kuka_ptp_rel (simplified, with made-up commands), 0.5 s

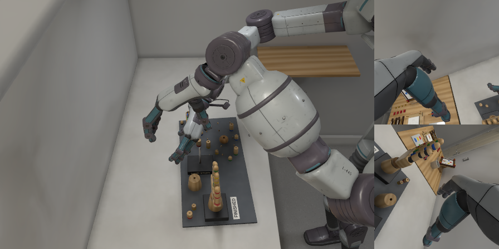R joints 76 39 -76 96 53 -40 -24, 799 -52 229, 57 -9 -81, 24 97 6, 119, tips 21 -14 152, 30 130 154, 6 130 155. L joints 87 33 -42 90 49 -101 35, 805 204 570, 0 0 -100, -100 0 0, 119, tips 22 14 152, 30 -130 154, 6 -130 154. Torso joints 554. Base. Camera 841 861 1215, -6 -72 -69, -99 14 -5

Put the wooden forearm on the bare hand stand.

R: PTP_REL {A1 3.17, A2 -2.82, A3 0.06, A4 -4.03, A5 13.98, A6 -9.48, A7 13.27}
L: PTP_REL {A1 -0.10, A2 0.00, A3 -0.04, A4 -0.06, A5 0.00, A6 0.08, A7 -0.02}
